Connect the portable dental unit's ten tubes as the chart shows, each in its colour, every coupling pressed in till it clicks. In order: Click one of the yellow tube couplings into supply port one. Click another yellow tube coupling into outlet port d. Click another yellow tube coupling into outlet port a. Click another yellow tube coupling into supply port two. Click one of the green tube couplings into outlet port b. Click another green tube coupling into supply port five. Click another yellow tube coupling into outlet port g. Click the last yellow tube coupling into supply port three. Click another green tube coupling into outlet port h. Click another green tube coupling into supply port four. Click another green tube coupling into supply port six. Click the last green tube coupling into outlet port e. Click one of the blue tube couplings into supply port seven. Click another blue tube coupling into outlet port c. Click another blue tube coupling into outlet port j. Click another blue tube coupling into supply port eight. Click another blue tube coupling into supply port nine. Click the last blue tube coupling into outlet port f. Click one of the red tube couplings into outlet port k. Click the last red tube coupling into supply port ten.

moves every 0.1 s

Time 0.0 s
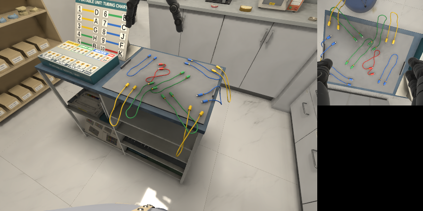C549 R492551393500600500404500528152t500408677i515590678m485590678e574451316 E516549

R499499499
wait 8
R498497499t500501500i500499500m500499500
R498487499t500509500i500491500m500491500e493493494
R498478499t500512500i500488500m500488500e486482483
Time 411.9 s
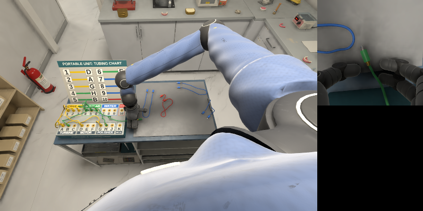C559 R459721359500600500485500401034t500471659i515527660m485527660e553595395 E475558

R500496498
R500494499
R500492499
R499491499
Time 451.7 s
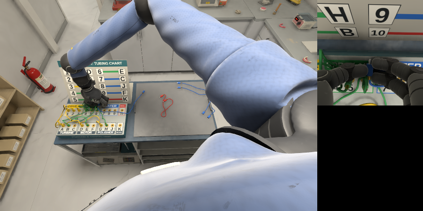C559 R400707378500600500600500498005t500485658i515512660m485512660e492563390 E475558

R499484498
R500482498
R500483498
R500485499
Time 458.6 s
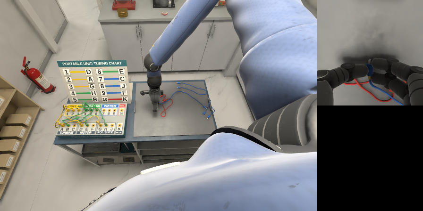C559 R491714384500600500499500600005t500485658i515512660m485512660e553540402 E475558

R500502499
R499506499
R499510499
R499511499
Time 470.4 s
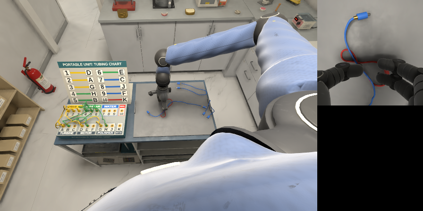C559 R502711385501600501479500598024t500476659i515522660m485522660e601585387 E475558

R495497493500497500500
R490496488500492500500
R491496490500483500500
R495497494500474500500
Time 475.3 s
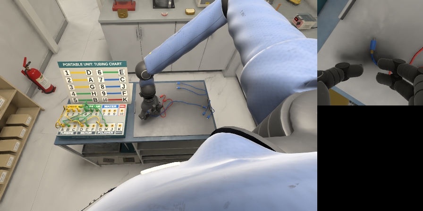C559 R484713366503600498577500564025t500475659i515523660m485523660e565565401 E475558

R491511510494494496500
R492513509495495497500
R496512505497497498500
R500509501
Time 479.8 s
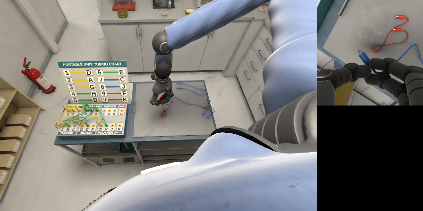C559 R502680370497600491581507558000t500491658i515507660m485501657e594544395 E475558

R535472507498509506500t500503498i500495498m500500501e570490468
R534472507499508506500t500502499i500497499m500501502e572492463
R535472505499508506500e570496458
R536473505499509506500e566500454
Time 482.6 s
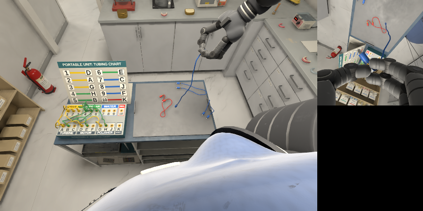C559 R539604381444583503527522406000t500490658i515507660m485502659e676552317 E475558

R462500494480521502500
R463499494482518501500
R463499493484514501500
R462504494488508501500
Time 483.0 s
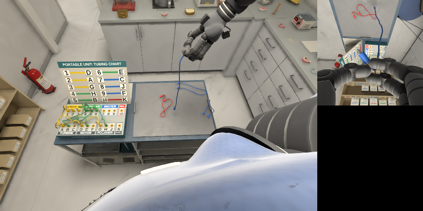C559 R522604379444582495503496400000t500490658i515507660m485502659e668547333 E475558

R463512494492502501500
R463524494494499502500e483494526
R463537494494499503500
R455546492494499503500
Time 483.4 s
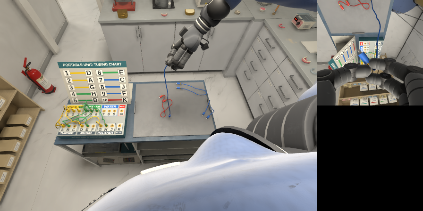C559 R505618377442580486503485401000t500490658i515507660m485502659e659544348 E475558

R444551489494498504500
R437546487495498503500e457508549
R435538487496499502500e449509548
R434532486497499502500e447513546
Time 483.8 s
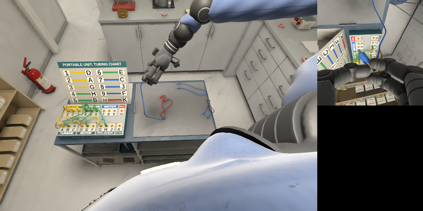C559 R477637371440577477507476403000t500490659i515507660m485502659e637547370 E475558

R434532485498499503500e444516542
R434532485499500503500e443521537
R433532485499500503500e441525533
R431535486500501503500e438531529
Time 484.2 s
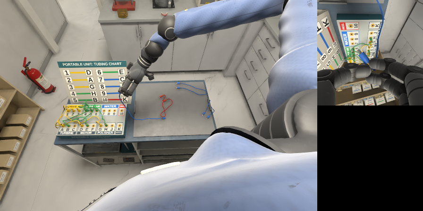C559 R444654364438574473509473404000t500490659i515507660m485502659e601558392 E475558

R429536488501501504500e434531525
R427541490501501505500e434539519
R424543497502502506500e434543513
R428546505503502506500e439544507
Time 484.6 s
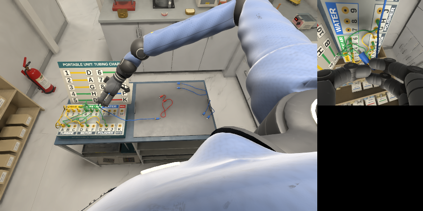C559 R415671362434570474510474404000t500490659i515507660m485502659e578570398 E475558

R447549513504503507500e459545499
R467548518504503507500e479541494
R485543515e489533493
R495536509e493525494
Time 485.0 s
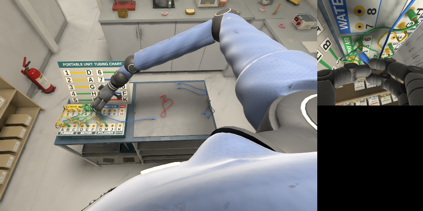C559 R402691368429566477509477403000t500490659i515507660m485502659e563586397 E475558

R499527504502501501500e497518495
R499519501e498513496
R500509499
hold
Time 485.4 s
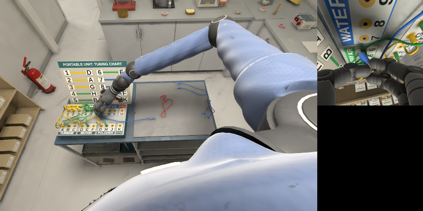C559 R402698369428566478509478403000t500490659i515507660m485502659e562592395 E475558

R500499500
hold
hold
R501501497495505500500
R503504495490509500500
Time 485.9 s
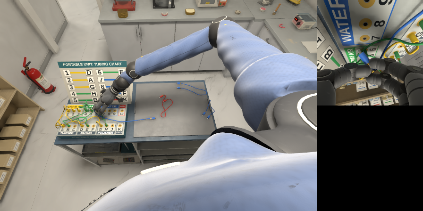C559 R402698369427565479506475403000t500490659i515507660m485502659e563593395 E475558

R503505495489509500500
R502504497489508501500
R501505498493506501500
R500505499
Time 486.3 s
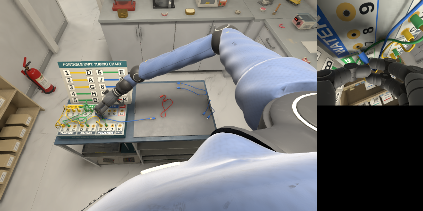C559 R403701368424562478495461408000t500490659i515507660m485502659e567599392 E475558

R500505498
R500505499
hold
R502502500
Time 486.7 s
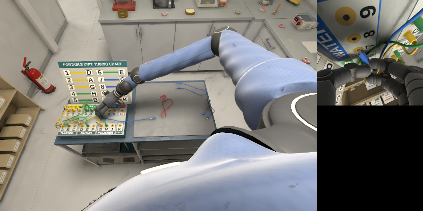C559 R403702368424562478494461408000t500490658i515507660m485502659e566601392 E475558

R504501501
R506500503
R508499504
R509499504t500503498i500495498m500499500e506495501
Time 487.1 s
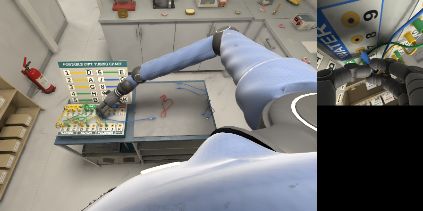C559 R405702370424562478494461408000t500491658i515509661m485502659e568600392 E475558

R508499504i500494497
R506499504m500498499
Rt500504497i500492496
hold
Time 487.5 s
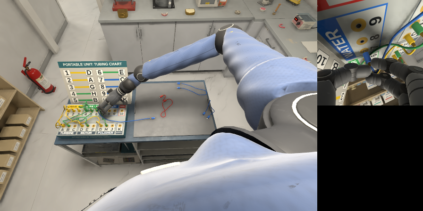C559 R407701371424561478494461408000t500491659i515510662m485502658e570598392 E475558

hold
R501502500t500506496i500491495m500497499
R501504500
R500506500
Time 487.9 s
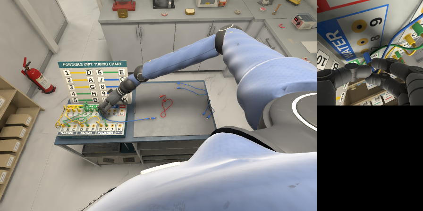C559 R407702371424561478495460408000t500492658i515511662m485501658e570599392 E475558

R500507500t500506496i500489494m500497498
R500508500
R501509500
R501508500t500507496i500487494m500496498
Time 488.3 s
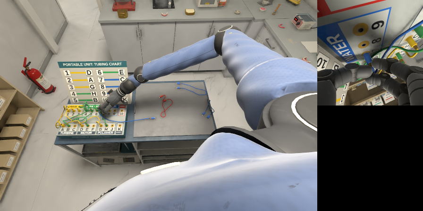C559 R407704372424561478494460408000t500492657i515512661m485501658e569600392 E475558

hold
hold
R499504500
R499503500t500508495i500485493m500495497
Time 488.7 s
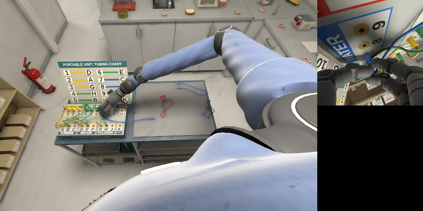C559 R407704372424561478494460408000t500493657i515512661m485501658e569600392 E475558

R499504500
R499505500
R500506500
hold
R500506500
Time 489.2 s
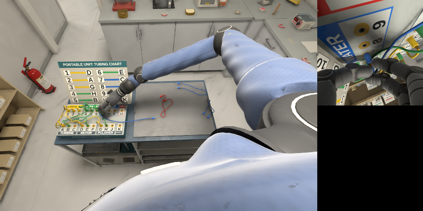C559 R406704372424562478494460408000t500493657i515512661m485501658e569600392 E475558

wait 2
R500503500t500506496i500487494m500497498
R500501500t500497499i500496497m500507501
R499499500t500487501i500507498m500518502
R500498500t500483503i500511499m500518502
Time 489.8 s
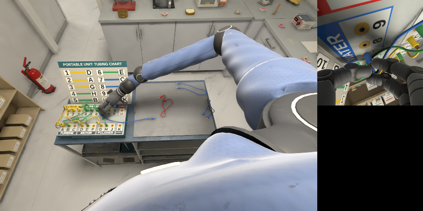C559 R407704372425562478494460408000t500490657i515512660m485506658e569600392 E475558

R501496499t500485502i500512499m500520502
R502494499t500493500i500508500m500515501
R506488500t500498500i500503500m500510501
R510483501m500501501
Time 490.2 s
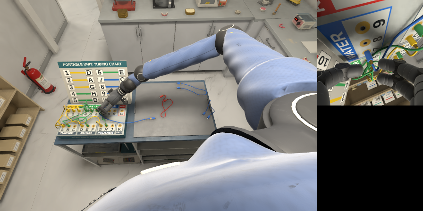C559 R408701372424562478494461408027t500476658i515524660m485526660e572598391 E475558

R512481502i500499500m500497500e513485503
R511482501m500496500
R506488501
hold
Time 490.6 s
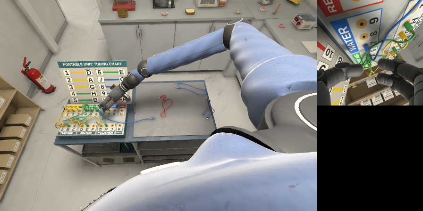C559 R413694373424562479494461408025t500476659i515523660m485523660e577593392 E475558

hold
hold
hold
hold
hold
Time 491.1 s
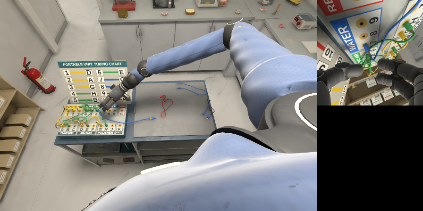C559 R413694373424562478494461408025t500476659i515523660m485523660e577593392 E475558

R500500498
hold
hold
hold
R510492493501499498500
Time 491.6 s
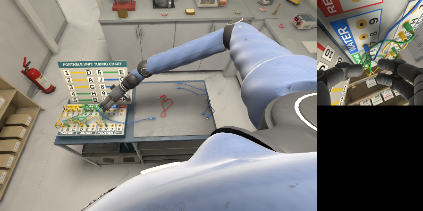C559 R413695373424562478494461408025t500476659i515523660m485523660e577593392 E475558

R522487488503498495500
R534485485506498490500
R543487483508496484500
R551491483509494481500e505460508
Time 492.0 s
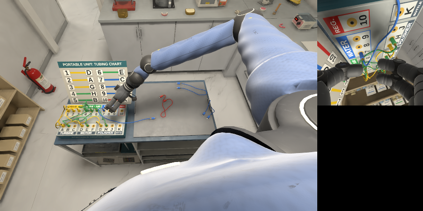C559 R427689367435573481493470405025t500476659i515523660m485523660e583583394 E475558

R555496484510494479500e500458509
R556499485510493478500
R557502486510492477500
R555510489509492476500
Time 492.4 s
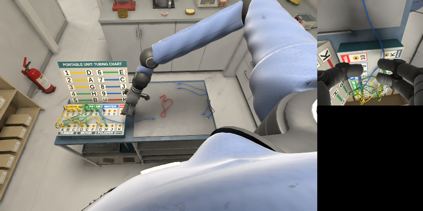C559 R453690362461591489496487401025t500476659i515523660m485523660e583568397 E475558

R551520493508493476500e467484510
R539532499507493478500e455496509
R525540503507493480500e445507508
R514538503505495484500e450513505
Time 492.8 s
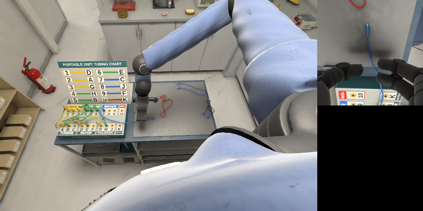C559 R471703361491600497504498400025t500476659i515523660m485523660e566566400 E475558

R507530502503497489500e463513502
R503516499502499494500e479510500
R501505498e492504500
Re498500500
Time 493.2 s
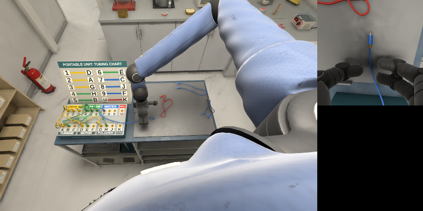C559 R474712362501600500506500400025t500476659i515523660m485523660e557570401 E475558

hold
hold
hold
hold
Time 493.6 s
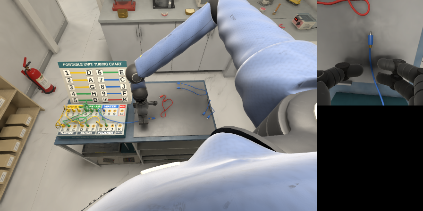C559 R474712362501600500506500400025t500476659i515523660m485523660e556570401 E475558

R499498499
hold
R499499499
hold
hold
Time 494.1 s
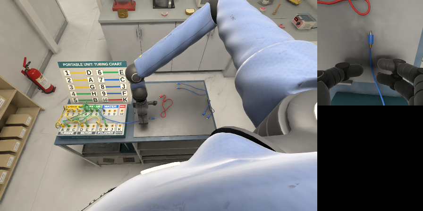C559 R473712362501600500506500400025t500476659i515523660m485523660e556570401 E475558

R506504499500499500500
R513511500500498500500
R517516501500497500500
R518517502
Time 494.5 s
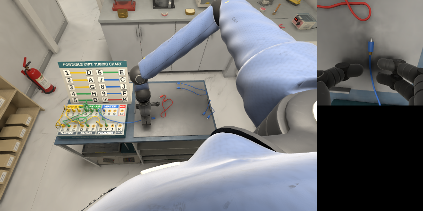C559 R478717363501600500509500400025t500476659i515523660m485523660e561572400 E475558

R512516500500499500500
R503513499
R499508499
R499504499
